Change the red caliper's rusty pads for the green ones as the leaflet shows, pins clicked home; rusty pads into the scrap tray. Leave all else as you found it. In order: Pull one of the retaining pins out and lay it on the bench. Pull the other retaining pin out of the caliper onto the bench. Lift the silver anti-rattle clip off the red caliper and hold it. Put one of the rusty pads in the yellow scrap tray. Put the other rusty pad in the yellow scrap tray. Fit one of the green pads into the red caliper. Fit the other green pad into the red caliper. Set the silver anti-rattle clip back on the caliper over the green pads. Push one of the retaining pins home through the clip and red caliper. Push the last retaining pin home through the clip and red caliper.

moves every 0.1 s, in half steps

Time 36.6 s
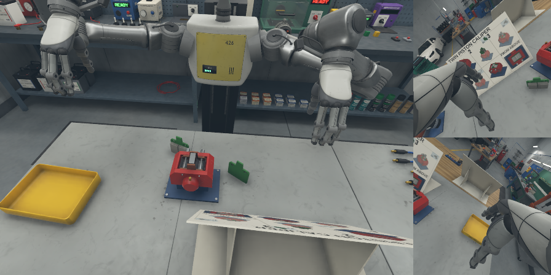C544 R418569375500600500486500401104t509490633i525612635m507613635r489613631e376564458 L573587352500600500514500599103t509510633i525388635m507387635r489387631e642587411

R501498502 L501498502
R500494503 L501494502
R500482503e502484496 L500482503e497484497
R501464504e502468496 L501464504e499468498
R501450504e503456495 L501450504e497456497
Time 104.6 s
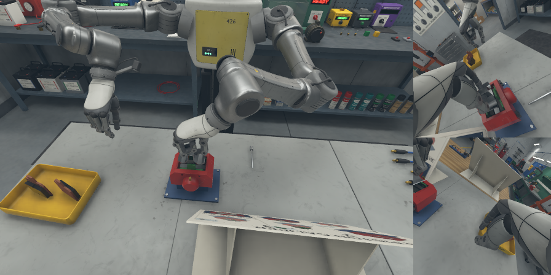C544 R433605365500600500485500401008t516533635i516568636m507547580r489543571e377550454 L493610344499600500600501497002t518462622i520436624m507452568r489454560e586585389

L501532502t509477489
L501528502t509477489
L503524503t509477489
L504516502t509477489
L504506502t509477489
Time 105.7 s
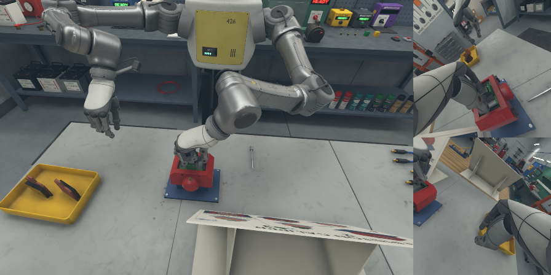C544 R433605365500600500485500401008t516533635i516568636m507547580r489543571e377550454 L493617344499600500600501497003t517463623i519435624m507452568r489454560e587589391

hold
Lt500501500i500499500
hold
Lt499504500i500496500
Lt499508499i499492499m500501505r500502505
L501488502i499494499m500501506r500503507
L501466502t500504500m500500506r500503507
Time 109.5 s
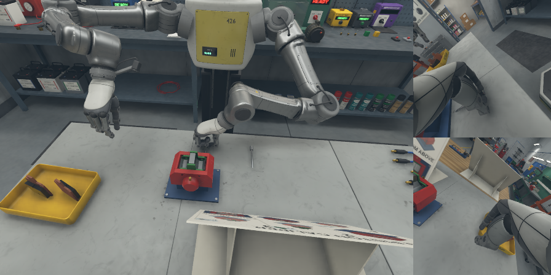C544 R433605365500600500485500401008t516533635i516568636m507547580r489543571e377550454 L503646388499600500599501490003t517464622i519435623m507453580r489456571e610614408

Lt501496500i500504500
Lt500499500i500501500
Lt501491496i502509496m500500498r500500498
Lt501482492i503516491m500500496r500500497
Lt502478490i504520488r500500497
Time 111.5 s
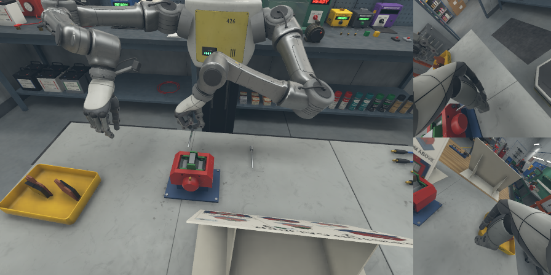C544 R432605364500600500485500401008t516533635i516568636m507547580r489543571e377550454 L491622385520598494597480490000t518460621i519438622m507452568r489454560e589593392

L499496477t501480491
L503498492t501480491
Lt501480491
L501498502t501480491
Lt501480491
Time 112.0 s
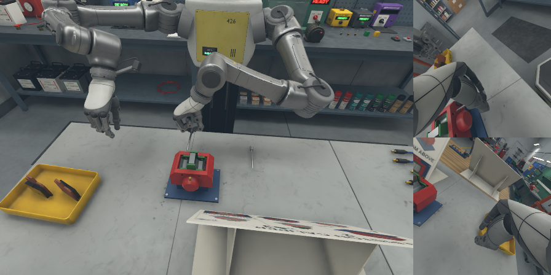C544 R433605365500600500485500401008t516533635i516568636m507547580r489543571e377550454 L491621381520598494597480490000t518460621i519438622m507452568r489454560e588592392

L500500497497498500500t501480491
L501500492494496500500t501480491
L500500484494496500500t501480491
L500500479t501480492
L499498469t501480492
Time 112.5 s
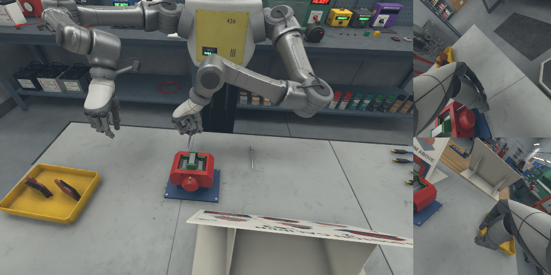C544 R433605365500600500485500401008t516533635i516568636m507547580r489543571e377550454 L490622378521597491597479493000t518460621i519438622m507452568r489454560e587591391

L498498462t501480491
L497498457t501480491
L498498454t501480491
L499498453t501480491
L499496450t501480491
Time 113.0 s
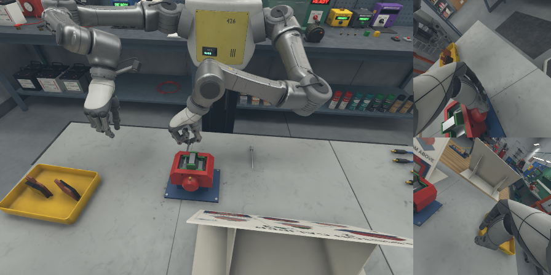C544 R433605365500600500485500401008t516533635i516568636m507547580r489543571e377550454 L489622367521597492597479493000t518460621i519438622m507452568r489454560e584589390

L498496449t501480491
L498500452t501480492
L499500459t501480491
L501498467t501480491
L501496480t501480491
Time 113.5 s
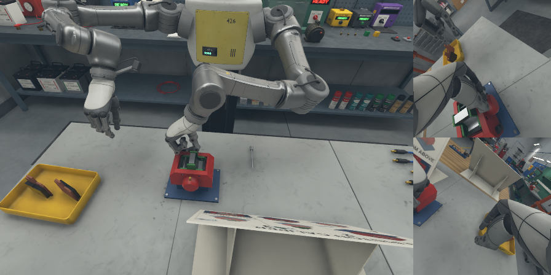C544 R433605365500600500485500401008t516533635i516568636m507547580r489543571e377550454 L488622357521598492597479493000t518460621i519439622m507452568r489454560e581587390

Lt502480491
Lt502480491
Lt502480491
Lt502480491
Lt502480491
Lt502480491
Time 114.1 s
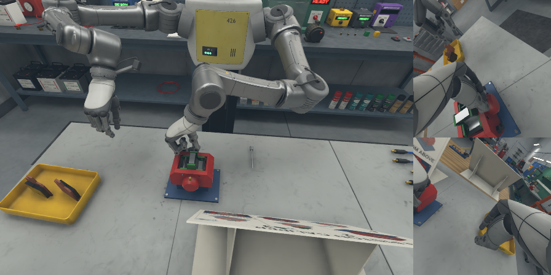C544 R433605365500600500485500401008t516533635i516568636m507547580r489543571e377550454 L488622357521597491597479493000t518460621i519439622m507452568r489454560e580587390

L503496497t502480491
L504496507t502480491
L504496510t502480491
Lt502480491
L504494507t502480491
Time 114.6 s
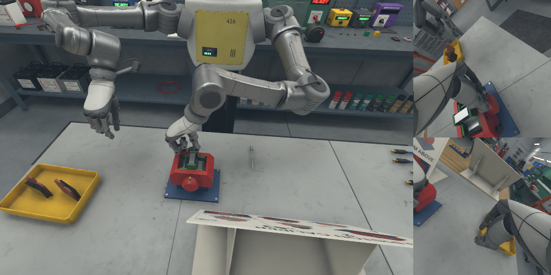C544 R433606364500600500485500401008t516533635i516568636m507547580r489543571e377550454 L488622358520597491598479493000t518460621i519438622m507452568r489454560e581587390

Lt502480491
Lt501483493i503516491
Lt500493498i501507497
Lt500501500i499500500
hold
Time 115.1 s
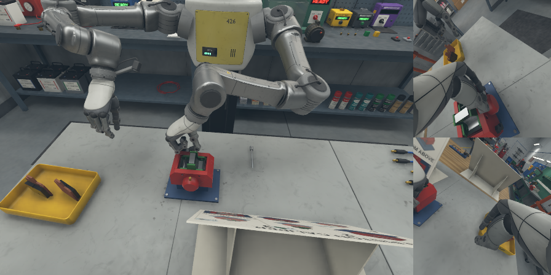C544 R433605364500600500485500401008t516533635i516568636m507547580r489543571e377549454 L488622358520597491598479493001t518462622i519437623m507452568r489454560e581587390

L502496506i500500499
Lt500500499i500500499
Lt500502499i500498499
Lt499507500i499493500m500501502r500501502
L501496502t499507501i499493501m500501506r500501506
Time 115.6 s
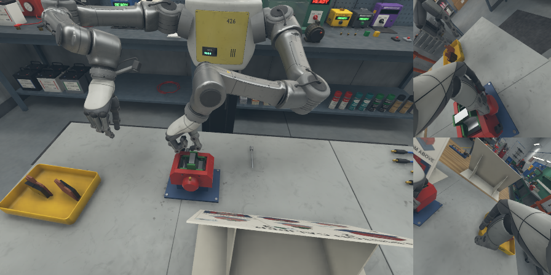C544 R433605364500600500485500401008t516533635i516568636m507547580r489543571e377550454 L488621358520597491598479493008t517466621i518432622m507452569r489454561e581587390

L503478503m500502508r500502508
L504456505m500501508r500502507
L519444510501500502500m499500506r500501505
L541450520502502506500
L570468532504502507500
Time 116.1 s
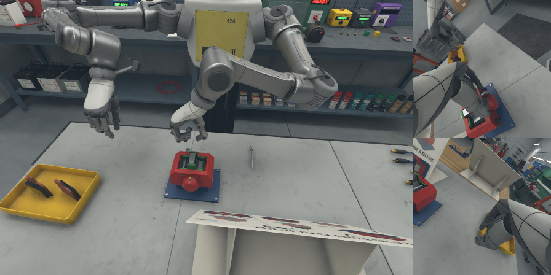C544 R433605365500600500485500401008t516533635i516568636m507547580r489543571e377550454 L493611361518598491598482492012t516470622i518429623m506453579r489456570e586583389

L595490542505500509500r500500501
L606510546506500510500m500500501
L606526543508500512500
L603542540509502511500
L598552537508502509500
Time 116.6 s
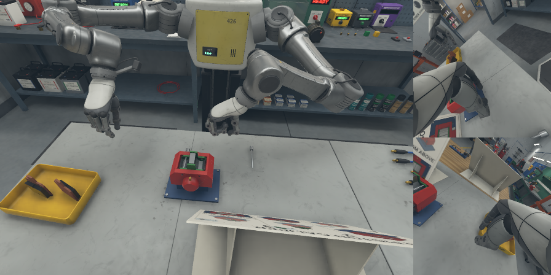C544 R433605365500600500485500401008t516533635i516568636m507547580r489543571e377550454 L519617372508600496599492491012t516470622i518429623m506454580r489456571e614591398

L595558537507500508500
L595558539505500506500
L592558542504500507500
L586558542504500507500
L570550535504500505500
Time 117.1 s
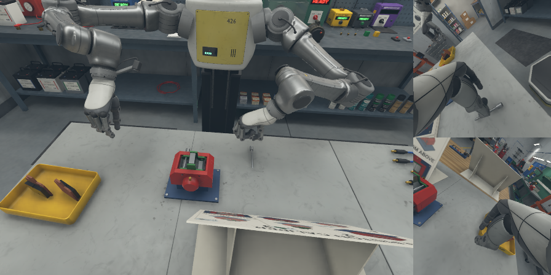C544 R433605365500600500485500401008t516533635i516568636m507547580r489543571e377550454 L543632382501600499600499491012t516470622i518429623m506454580r489456571e639600418

L549538523503502503500
L526524515
hold
L501500502502500499500
hold
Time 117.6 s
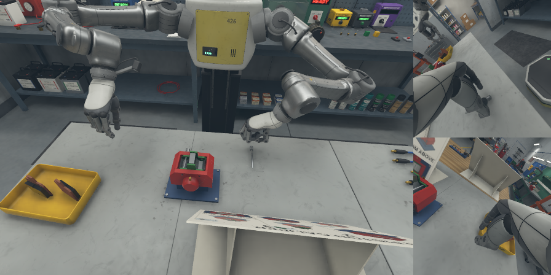C544 R433605364500600500485500401008t516533635i516568636m507547580r489543571e377550454 L547636384500600500600500490012t516470622i518429623m506454580r489456571e645601425

hold
L503508500500504500500
L504520499500508500500
L504530499502508499500
L501536502
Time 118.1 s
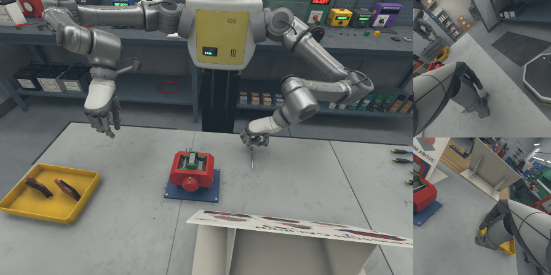C544 R433605364500600500485500401008t516533635i516568636m507547580r489543571e377550454 L548641384500600501599500486012t516470622i518429623m506454580r489456571e644602425

L500534503500502500500
L501528502
L501516502
L500506503
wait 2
Lt500498500i500501501
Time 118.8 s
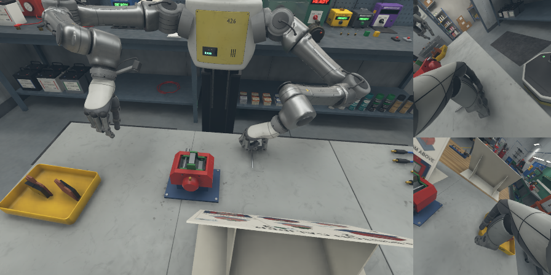C544 R433605365500600500485500401008t516533635i516568636m507547580r489543571e377550454 L548646384500600501599500485012t516470622i518429623m506454580r489456571e643605426

Lt501496500i500503501
Li500504501
Lt500496500
Lt501496500i501504500
Lt501496500i501504500
